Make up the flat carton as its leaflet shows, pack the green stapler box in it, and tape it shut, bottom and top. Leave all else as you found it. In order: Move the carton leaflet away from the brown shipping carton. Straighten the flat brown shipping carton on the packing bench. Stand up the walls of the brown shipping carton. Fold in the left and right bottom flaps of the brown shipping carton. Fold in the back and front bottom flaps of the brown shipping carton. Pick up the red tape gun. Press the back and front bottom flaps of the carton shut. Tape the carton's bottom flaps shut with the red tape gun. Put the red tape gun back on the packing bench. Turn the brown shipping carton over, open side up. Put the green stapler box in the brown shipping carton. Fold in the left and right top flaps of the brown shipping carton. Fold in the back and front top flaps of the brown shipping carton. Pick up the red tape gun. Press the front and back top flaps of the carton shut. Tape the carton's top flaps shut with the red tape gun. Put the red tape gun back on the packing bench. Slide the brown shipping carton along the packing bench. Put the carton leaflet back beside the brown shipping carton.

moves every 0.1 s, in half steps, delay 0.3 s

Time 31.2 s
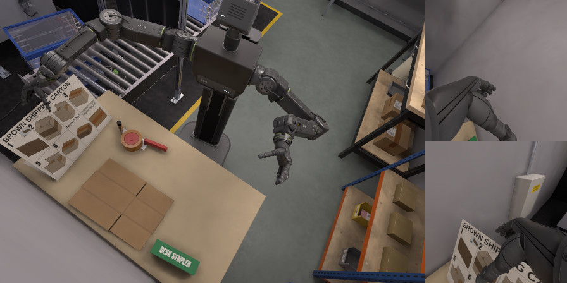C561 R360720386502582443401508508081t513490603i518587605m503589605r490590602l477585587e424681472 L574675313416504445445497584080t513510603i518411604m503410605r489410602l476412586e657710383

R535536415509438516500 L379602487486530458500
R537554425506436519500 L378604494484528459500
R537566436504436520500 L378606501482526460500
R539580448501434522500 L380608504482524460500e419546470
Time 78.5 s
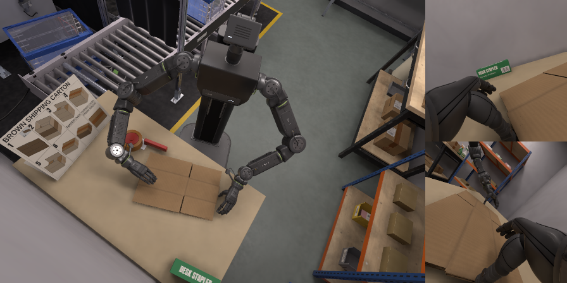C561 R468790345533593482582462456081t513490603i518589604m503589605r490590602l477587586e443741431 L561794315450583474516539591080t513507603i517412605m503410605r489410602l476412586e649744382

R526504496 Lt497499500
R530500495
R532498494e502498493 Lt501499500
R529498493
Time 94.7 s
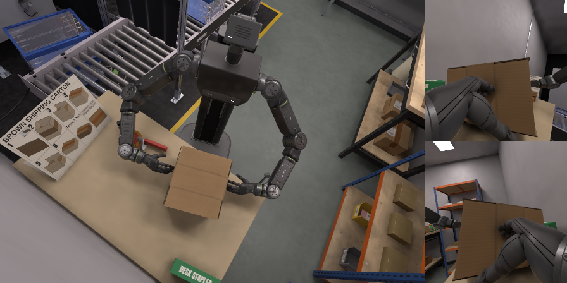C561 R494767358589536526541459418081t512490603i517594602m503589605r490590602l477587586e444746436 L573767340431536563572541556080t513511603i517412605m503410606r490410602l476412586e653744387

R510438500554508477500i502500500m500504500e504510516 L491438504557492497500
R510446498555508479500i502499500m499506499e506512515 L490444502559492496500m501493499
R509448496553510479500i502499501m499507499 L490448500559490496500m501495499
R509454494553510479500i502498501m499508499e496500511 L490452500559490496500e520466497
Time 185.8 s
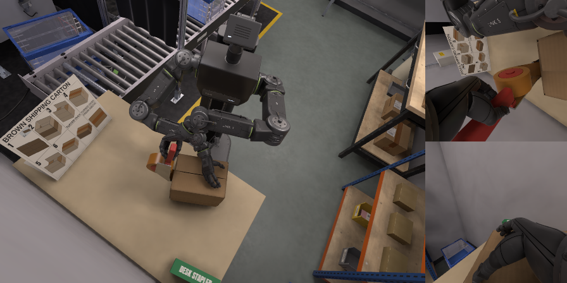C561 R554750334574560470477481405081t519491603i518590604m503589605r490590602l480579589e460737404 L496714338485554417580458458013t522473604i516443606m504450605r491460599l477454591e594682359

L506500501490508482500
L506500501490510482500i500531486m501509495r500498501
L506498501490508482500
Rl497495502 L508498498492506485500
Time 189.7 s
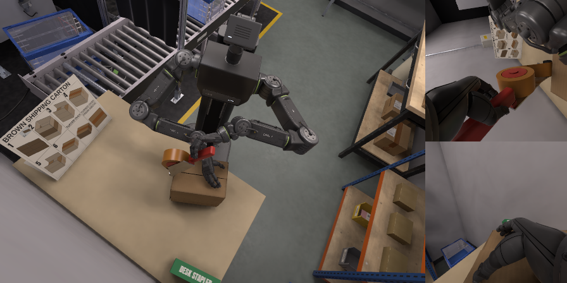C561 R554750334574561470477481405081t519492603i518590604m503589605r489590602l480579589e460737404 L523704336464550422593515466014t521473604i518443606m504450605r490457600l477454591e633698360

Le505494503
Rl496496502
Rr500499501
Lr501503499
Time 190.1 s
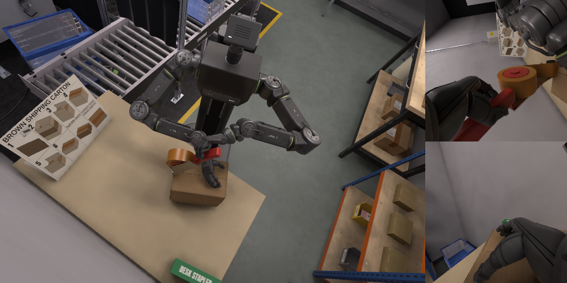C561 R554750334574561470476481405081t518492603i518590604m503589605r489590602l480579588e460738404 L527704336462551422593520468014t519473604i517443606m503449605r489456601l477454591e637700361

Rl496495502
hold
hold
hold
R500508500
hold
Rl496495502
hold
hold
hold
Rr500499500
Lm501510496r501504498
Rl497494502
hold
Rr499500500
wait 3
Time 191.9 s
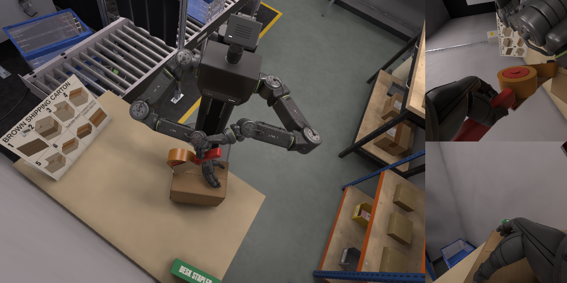C561 R554750334573561470476481405081t518492603i518590604m503589605r489590601l480579589e460737404 L527704336462551422593520468014t519474604i517443606m504449605r490457600l477454591e637700361

Rr499500499
Lr501505497
hold
hold
Rr500500501
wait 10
Rl497495502
hold
Rr500499500
hold
hold
Rl497495502
hold
hold
hold
Rl498496501
hold
Rl497497501
hold
hold
hold
hold
hold
Rl496498501
Rr499499501
hold
hold
Rl496498501
hold
hold
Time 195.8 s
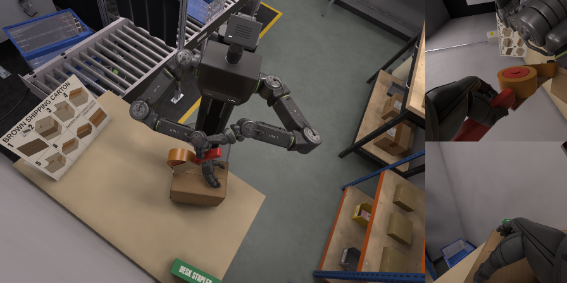C561 R554750335574561470477481405081t518492603i518590604m503589605r489590602l480579589e460737404 L527704336462551422593520468015t519474604i517443606m504449605r490457600l477454591e637700361

hold
Rl496498501
hold
Rr499499500
hold
hold
Rl495498501
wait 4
Rl496497501
hold
Rr500498500l496497502
hold
Rl496496502
hold
Rl496497501
Rr499500501
hold
hold
Rr499500500
hold
hold
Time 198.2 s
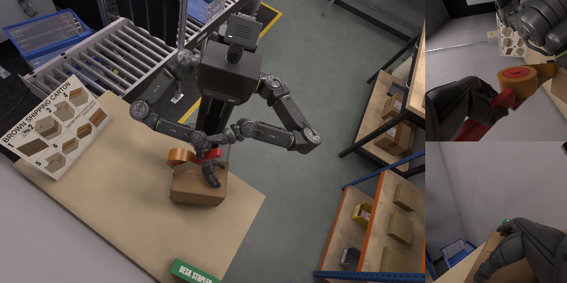C561 R554750335574561470476481405081t518492603i518590604m503589605r489590602l481579589e460737404 L527704336462551422593520468015t519474604i517443606m504449605r490457600l477454591e637700361

hold
hold
hold
hold
hold
Rr499501500l497497501
hold
hold
Rr499500499
hold
hold
hold
Rl496497502
Rr499500501
hold
Rr500499501l496497501
hold
Rl496498501
Rl496498501
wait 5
L500502500497500497500
Rr500498500l496499501 L502502500495498497500
L504502499495498495500
L506502499493498496500
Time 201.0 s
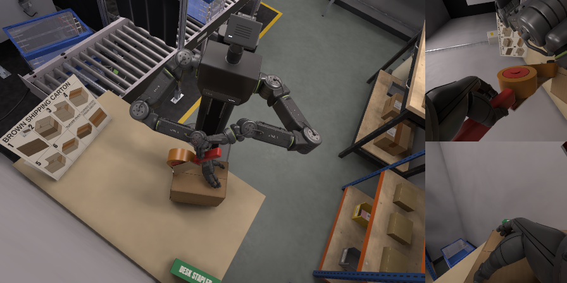C561 R554750335574561470476481405081t518492603i518590604m503589605r489591602l481579589e460737404 L527704336462551422593520468015t519474604i517443606m504449605r490457600l477454591e637700361

L508502498
Rl496499500 L508502498495500495500
hold
Rl496500500
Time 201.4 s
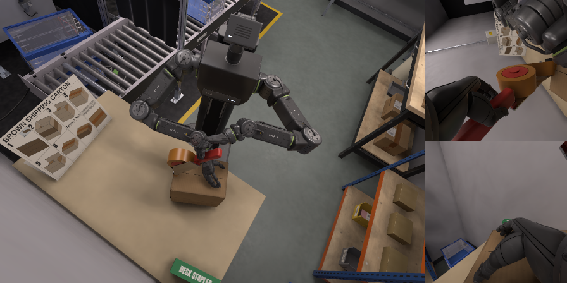C561 R554750335574561470476481405081t518492603i518590604m503589605r490590602l481579589e460737404 L528705336464548420593518468015t519474604i517443606m504449605r490457600l477454591e638700362

Rr499500501
Rl496499501
hold
Rl496498501
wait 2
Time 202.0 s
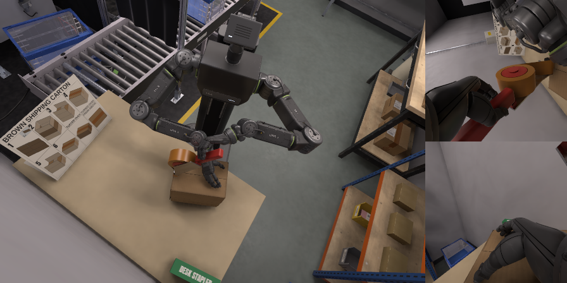C561 R554750335574561470476481405081t518492603i518590604m503589605r490590602l480579589e460737404 L528705335464548420593517468015t519474604i517443606m504449605r490457600l477454591e638700362

Rr499499500l496498501
hold
Rr499500499l496497502
hold
hold
Rr499500500
hold
hold
Rl496498501
hold
hold
Rr499500501l496499500
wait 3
Rr499499500
Rl496498501
hold
Rl496497502
Rr500498500
hold
Rl495497501
hold
hold
Rl496497502
Rr499500501
Rl496496502
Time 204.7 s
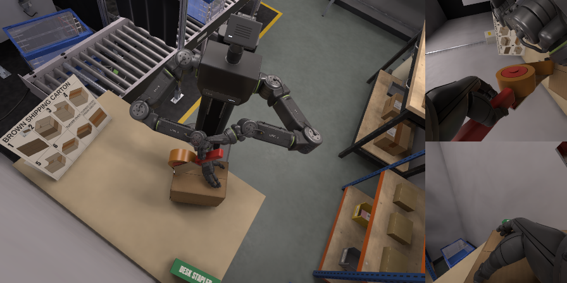C561 R554750335574561470476481405081t518492603i518590604m503589605r490589602l480579589e460737404 L528705335464548420593517468015t519474604i517443606m504449605r490457600l477454591e638700362

hold
Rl496497501
hold
hold
hold
Rr499500500l497497501
hold
hold
Rr499500499
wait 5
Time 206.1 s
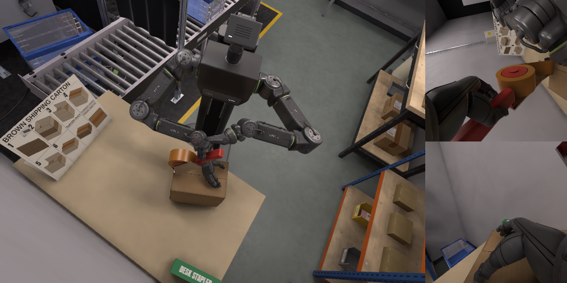C561 R554750335574561470476481405081t518492603i518590604m503589605r490590602l480579589e460737404 L528705335464548420593517468015t519474604i517443606m504449605r490457600l477454591e638700362

hold
Rr500500501
Rl496497502 Lr500503498
hold
Rl496496502
hold
Rl496497501
Rr499500500
Rl496498501
Rl496498501
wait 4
Rr499499500l496498501
hold
hold
Rr499499500l496499501
hold
hold
hold
Rl496499500
hold
Rl497500500
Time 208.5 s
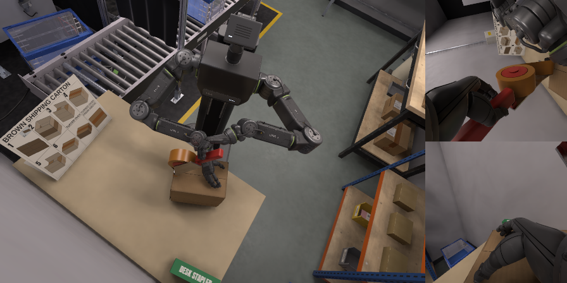C561 R554750335574561470476481405081t518492603i518590604m503589605r489590602l480579589e460737404 L528705335464548420593517468015t519474604i517443606m504449605r490457600l477454591e638700362

hold
Rl497499501 L500500498
Rl496499501 L501500494499498494500
R500506500 L500500490
R501502504 L501502487
R502496510r500499501 L502502489497500495500
R505488519500502500500l496498501 L504500493
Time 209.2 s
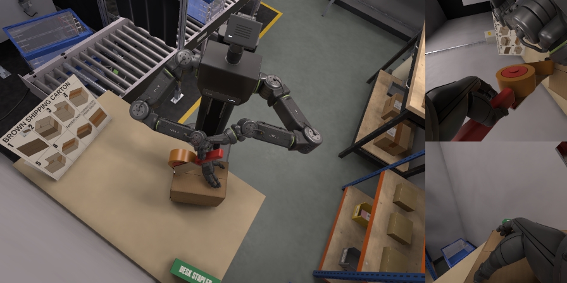C561 R554750335574561470476481405081t518493603i518590604m503589605r489590602l480580589e460737404 L528705335464548420593516468015t519474604i517443606m504449605r490457600l477454591e638700362

R505480528e494494499 L508500498
R504474542500500500500t497500500e488492503 L515500501
R500474553500498500500t499497501r500501499l500504499e485488506 L519500502
R495478567500496500500t501496501l501507497 L527500500
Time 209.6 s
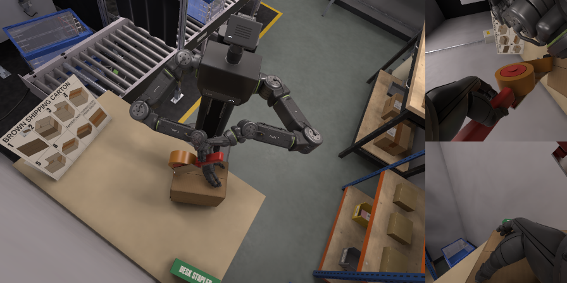C561 R555749336574561470476482405081t513494603i518590604m503589605r489590603l477579589e460738404 L529705333465548419594515468015t519474604i517443606m504449605r490457600l477454591e639699362

R490484578500494500500t499496500l501507497 L531500499500500498500
R484488586500490502500t501497500 L538500497
R478490588500488502500 L544500496
R465490576502484508500 L556500495
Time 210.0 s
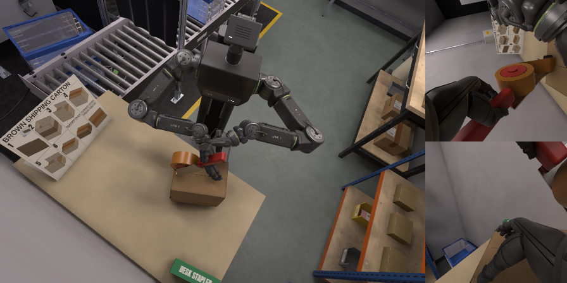C561 R554745345574561470477481405081t512491604i518590604m503589605r489590602l477583588e457736406 L532705333465548419594515468015t519474604i517443606m504449605r490457600l477454591e642699364

R450490559505480511500e435448546 L568500494i499531485r501502500
R433488539505476519500e425420549 L583502493
R419488522506474525500 L592502490
R412484503500472533500 L592502490
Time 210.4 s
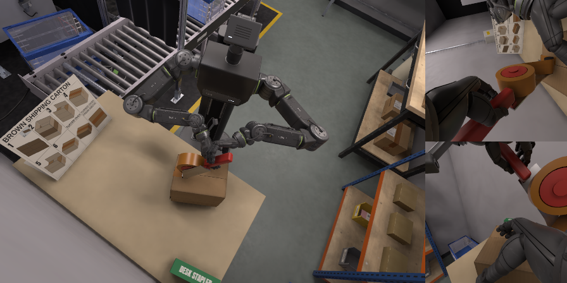C561 R550744357574562475483481403081t512490603i518590604m503589605r489590602l477586586e449734413 L539704332465547419594516468015t519474604i517443606m504449605r490457600l477454591e650699368

R413480490491472541500 L586500492
R418478474481474550500 L574500492
R426478464473474558500 L562500493
R431478459465476562500 L554500493
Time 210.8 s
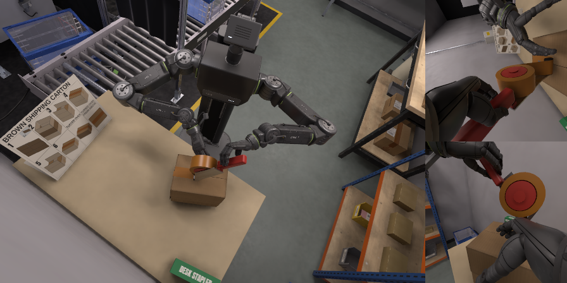C561 R538743361567573486499482402081t512489603i518590604m503589605r489591602l477586586e438719421 L553705330465547419593516468015t519474604i517443606m504449605r491457600l477454591e662699378

R434478456462476565500 L552500494
R436482456461474561500e495450505 L549500497
R439488453466472554500e494460508 L545500498
R443496452472464540500e494464508 L538500497
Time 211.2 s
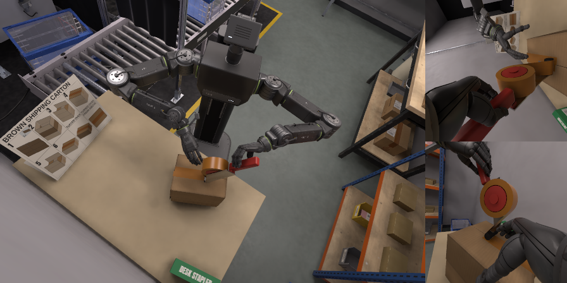C561 R525740355544588481521470407081t512489603i518590604m503589605r489590602l477586586e435709423 L564705329465547419593516468015t519474604i517443606m504449605r491457600l477454591e668699385

R447506451482458527500 L532500496
R449514451489454513500 L526502498
R448516447493454506500 L522502499
R450516444494456501500 L520502499
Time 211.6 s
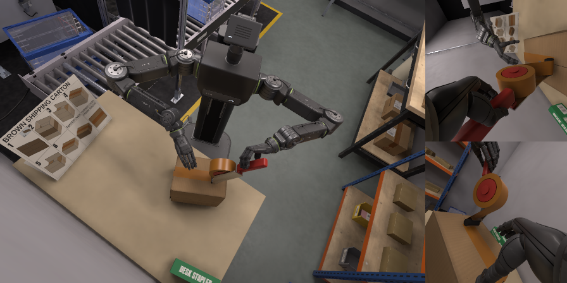C561 R515739347523593471545463419081t512489603i518590604m503589605r489590602l477586586e434702424 L571704328465547419593516468015t519474604i517443606m504449605r491457600l477454591e672700390

R454514445494456499500 L520500499
R465512457495460497500 L518500500
R474508469495468495500 L512500499
R486504483497478497500 L508502500
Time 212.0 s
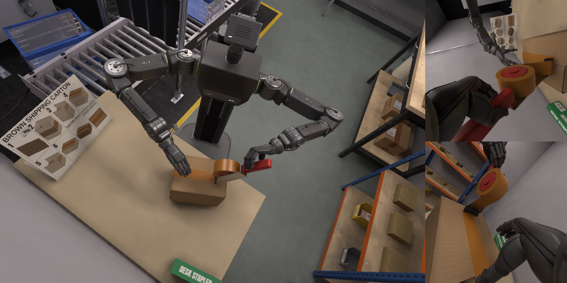C561 R507742338526593474566463434081t512489603i518590604m503589605r489590602l477586586e435701422 L574705328465547419594516468015t519474604i517443606m504449605r491457600l477454591e673700393

hold
hold
hold
R500500502 L500500502
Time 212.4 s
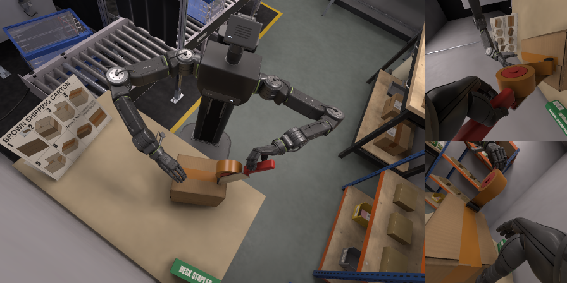C561 R503743333532592478575461447081t512489603i518590604m503589605r489590602l477586586e437707419 L576705327465547419594516468015t519474604i517443606m504450605r491457600l477454591e674700394

hold
hold
hold
hold
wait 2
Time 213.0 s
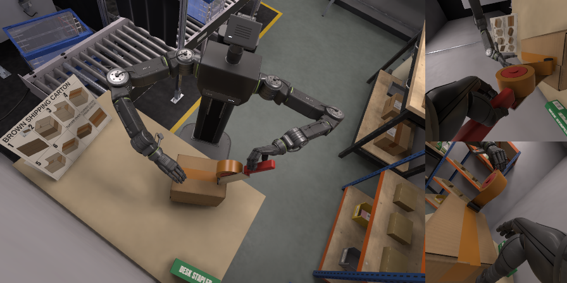C561 R503743333532592478576461448081t512489603i518590604m503589605r489590602l477586586e437708419 L577705327465547419594516468015t519474604i517443606m504450605r490457600l477454591e674700394

hold
hold
hold
hold
hold
Lr500503498
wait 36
Lr500502500
hold
hold
Lr501504499
hold
hold
Lr500502499
hold
hold
hold
hold
hold
hold
hold
hold
hold
hold
hold
hold
hold
hold
hold
hold
hold
Lr500503498
hold
hold
Lr501504498
hold
hold
hold
hold
hold
hold
hold
Lr500503499
hold
hold
hold
hold
hold
hold
Lr501504498
hold
hold
hold
hold
hold
hold
hold
hold
hold
hold
hold
hold
hold
hold
hold
hold
hold
hold
hold
hold
hold
L504500501
R500500502 L509500502
R500504502 L516500500
R502510501 L523502501
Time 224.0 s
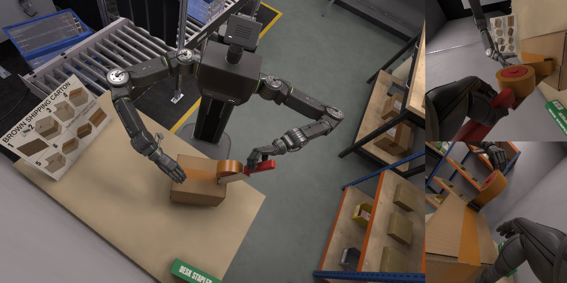C561 R503743333532592478576461448081t512489603i518590604m503589605r489590602l477586586e437708419 L577705327465547419594516468015t519474604i517443606m504450605r491457600l477454591e674700394

R504518501 L525502500
R506524501 L525502500
R506524501 L518500500
R504518501 L512500499
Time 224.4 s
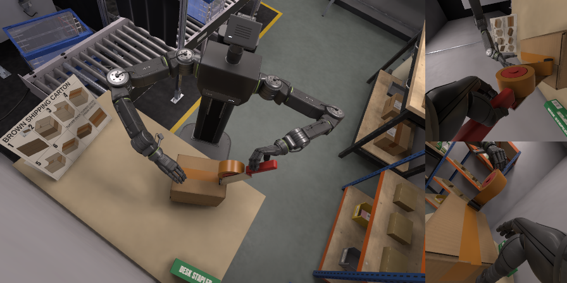C561 R503745333532592478576461448081t512489603i518590604m503589605r489590602l477586586e437708419 L580705327465547419594516468015t519474604i517443606m504450605r491457600l477454591e675700397

R502510501
L504502501
hold
hold
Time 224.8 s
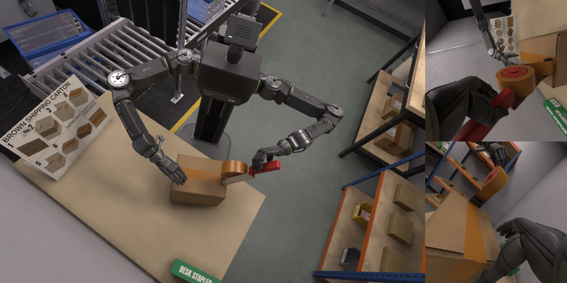C561 R504748333532592478576461448081t512489603i518590604m503589605r489590602l477586586e438710419 L582705327465547419594516468015t519474604i517443606m504450605r491457600l477454591e676700398

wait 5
R499498502
hold
hold
hold
hold
R500500502
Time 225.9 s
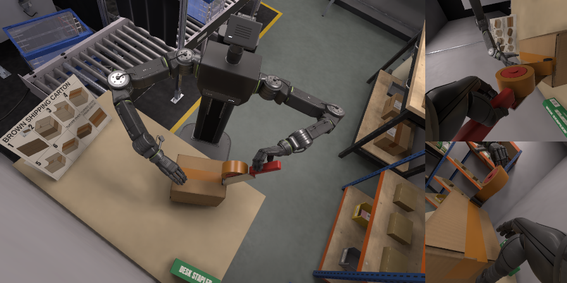C561 R504748333532592478576461448081t512489603i518590604m503589605r489590602l477586586e438710419 L582705327465547419594516468015t519474604i517443606m504450605r491457600l477454591e676701399

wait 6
Re502500500 Le496512493
Le495520489
hold
hold
Lr500503499
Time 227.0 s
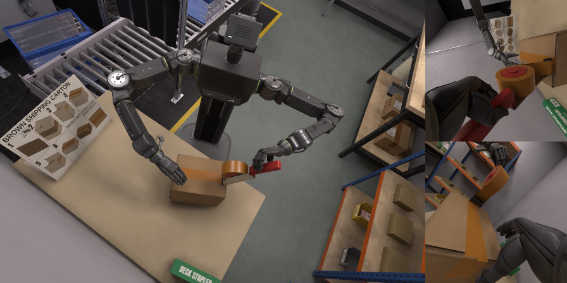C561 R504748333532592478576461448081t512489603i518590604m503589605r489590602l477586586e438710419 L582705327465547419594516468015t519474604i517443606m504450605r491457600l477454591e676702398

hold
hold
L499500502
hold
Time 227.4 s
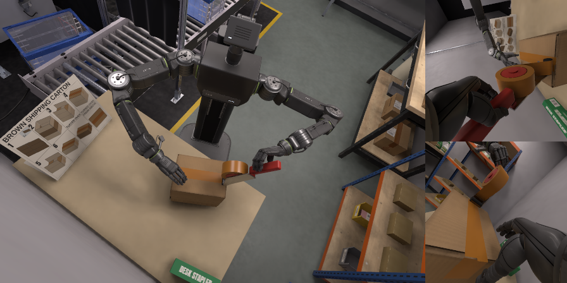C561 R504748333532592478576461448081t512489603i518590604m503589605r489590602l477586586e438711419 L582705327465547419594516468015t519474604i517443606m504450605r490457600l477454591e676703398

hold
R500500502 L506502501500498502500
R502502501 L513502501502498510500
R505506503 L523506501505496519500
R509510502 L531506501507496529500
R511514502 L539508499509494539500
R513516501 L543508498509492545500i499530486r501505497
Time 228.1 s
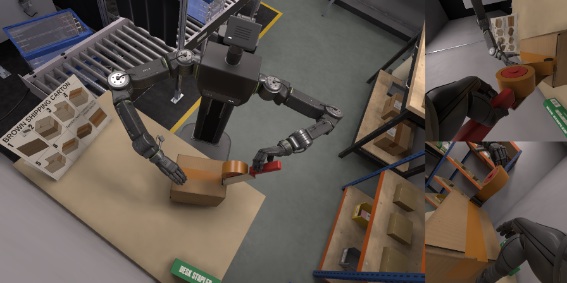C561 R504749333532592478576461448081t512489603i518590604m503589605r489590602l477586586e438711418 L583705327464547419593520469015t519474604i517444606m504450605r490457601l477454591e677703400

R513516501 L549510497509490547500
R513514501e506504492 L552512496512488549500i498527487r501508496e509514531
R513512501 L555516497514486548500t501457476i499519490m500509495r501512494l496503499
R513508501e508494490 L558522501515486552500i499515492m500507496l496506499e503592528
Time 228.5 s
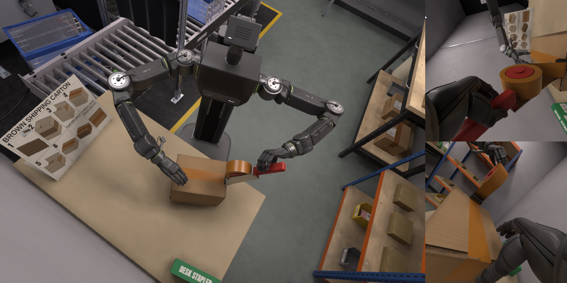C561 R506751333532592478576461448081t512489603i518590604m503589605r489590602l477586586e438712418 L588706327456542421587541473015t512477604i518448605m504449606r490451602l477453591e680703408

R515510503 L562540502519484561500
R516504500 L560546502523484569500t506456477m500507497r500511494l499505499
R516506500 L548556503525486570500t508456478i501516492l500504499
R513504501 L531554501521492563500l501504499
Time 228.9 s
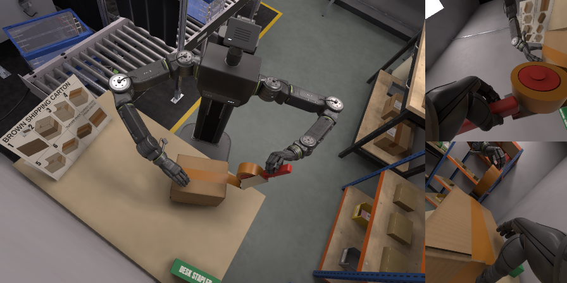C561 R508753332532592478576461448081t512489603i518590604m503589605r489590602l477586586e439713416 L598708326457540419583553483015t503480604i516453603m504451605r491450602l473448593e682709416

R506506501 L523550501517494543500t511456478r501511495l501506499
R503510503 L523548501511496530500
R501510504 L523544501508496523500t513455478m500506498l501508498
R501508504 L521542501505496519500t513455477l501507498
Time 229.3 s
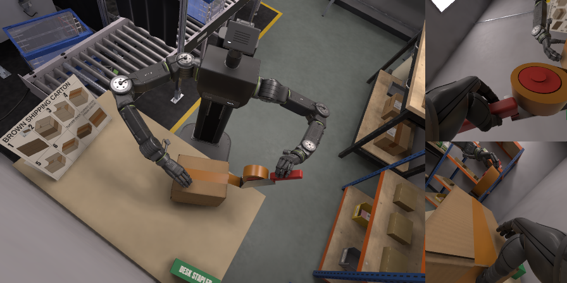C561 R511754332532592478576461448081t512489603i518590604m503589605r489590602l477586586e439715415 L607717326452534419562579497015t501480603i514453603m504451605r490449602l473447593e679735422

R500508502 L517534502504496516500
Rt501501500 L511526502503498512500t514455477
hold
L503506503499500506500t515454476i502515493r500511495l501507499
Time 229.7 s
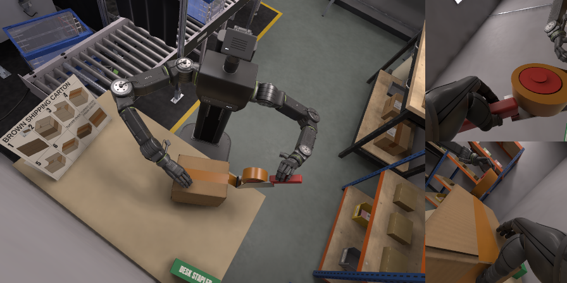C561 R511756332532592478576461448081t512489603i518590604m503589605r489590602l477586586e439721415 L610724325450532420551586502015t503480604i514453603m504451605r491450602l474448592e678748424

R500502502t501501500
Rt501502500 Lt514454476i500514494
Rt501503501 Lt513454475i494509496r501511494l500505499
Rt501504501
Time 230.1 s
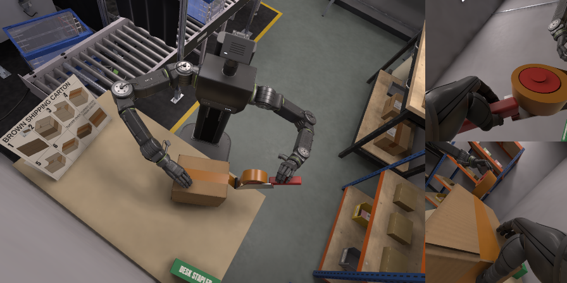C561 R511756332532592478576461448081t513490603i518590604m503590605r489590602l477586586e439722415 L611727325449531420548588503015t506480604i520454604m504451605r490450601l475449592e677752424

Rt501505502 Lt513454475i497514493l500504499
Li499518491r500509495
Rt501503501 Lt509457476i499520491m500508496
Rm500497500 Li502521490
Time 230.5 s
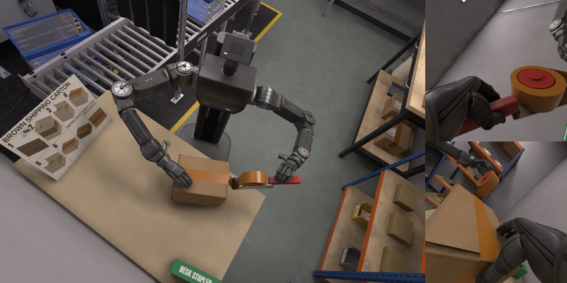C561 R511757332532592478576461448081t513491603i518590604m503591605r489590602l477586586e439722415 L611727325449530419548588502016t511478604i518450605m504450606r491451601l476451592e677752424

Rt501502500
Li497518491l501503499
Rt501502500i500499501m500497501 Li500520491r500508496
hold
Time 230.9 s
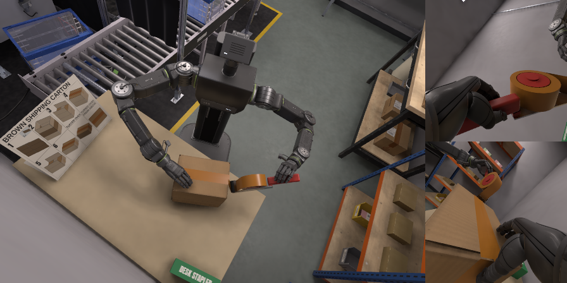C561 R511757332532592478576461448081t513492603i518590604m503591605r489590602l477586586e439722415 L611727325449530420548588503016t513478604i518449605m504450606r490450600l476450592e677752424

Rt501501500m500496501 Ll501504499
Ri499499500m500496501
Rm500496501 Lt506457476i503521490m500508496r501508496
Rm500496501
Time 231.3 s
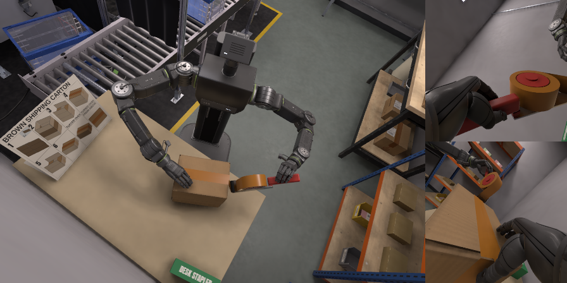C561 R511757332532592478576461448081t513492603i518589604m503591605r489590602l477586586e439722415 L611727325449530420548588503016t513478604i514449605m504450606r489451600l476451592e677752424

Rt501502501m500496501
hold
Ri500501500m500496501
Rt501502500
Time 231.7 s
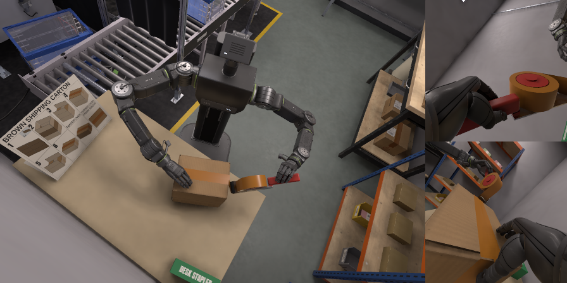C561 R511756332532592478576461448081t513492603i517588605m503590605r489590602l477586586e439722415 L611727325449530420548588503016t513478604i515449605m504450606r490451600l476452592e677752424

hold
Rm500495501
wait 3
Lt505458476
Rm500494501
hold
hold
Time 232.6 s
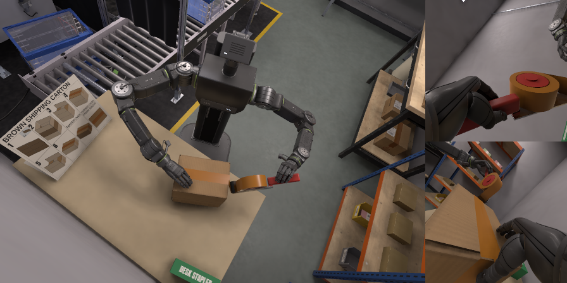C561 R511757332532592478576461448081t513492603i517589604m503590605r489590602l477586586e439722415 L611727325449530420548588503016t513478604i515449605m504450606r490451600l476452592e677752424

hold
Ri501500500
hold
hold
Rm500493501
Lt505458477l502504498
Ri500501500
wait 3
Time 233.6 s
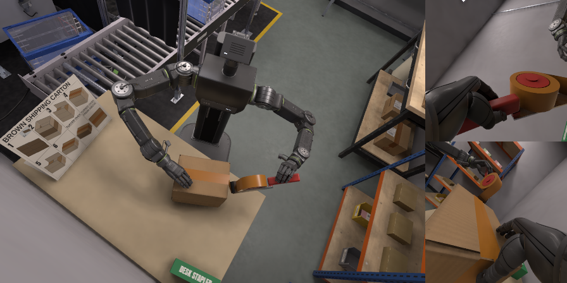C561 R511756332533592477576460448081t513492603i518589604m503590605r489590602l477586586e439722415 L611727325449530420548588503016t513478604i515449605m504450606r490451600l477452592e677752424

Rm500493501
hold
hold
hold
hold
Rm500492501
hold
hold
Rt500502500
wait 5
Rm500492501
hold
hold
Rt501501501
Lm500508496l503505498
hold
hold
Ll502504499
Rt501502500
hold
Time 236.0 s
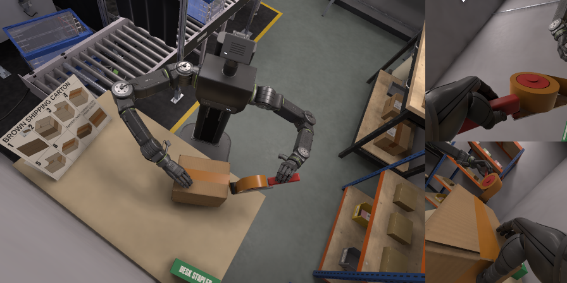C561 R511756332532592478576461448081t513492603i518590604m503590605r489590602l477586586e439722415 L611727325449530420548588503016t513478604i515449605m503450605r490451600l477452591e677752424

hold
hold
Rt501502501
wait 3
Rt501502500m500492502
hold
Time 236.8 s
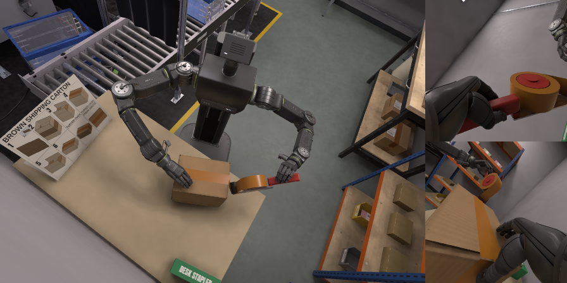C561 R511756332532592477576461448081t513492603i518590604m503589605r489590602l477586586e439722415 L611727325449530420548588503016t512478604i515449605m503450605r490451600l477451591e677752424

hold
hold
Ll501504498
Rm500493501
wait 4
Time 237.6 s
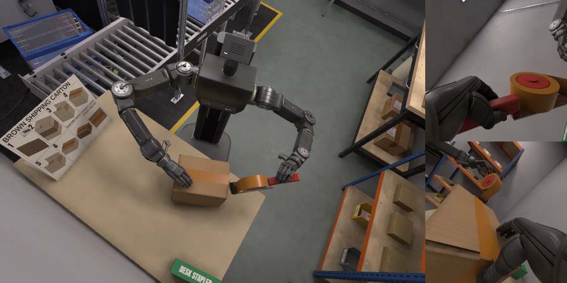C561 R511756332533592477576460448081t513492603i518590604m503589605r489590602l477586586e439722415 L611727325449530420548588503016t512478604i515449605m503450605r490451600l477451591e677752424

hold
hold
Rm500493500
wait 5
Lt504458477l501504499
hold
Rm500493501
hold
Rm500494502
hold
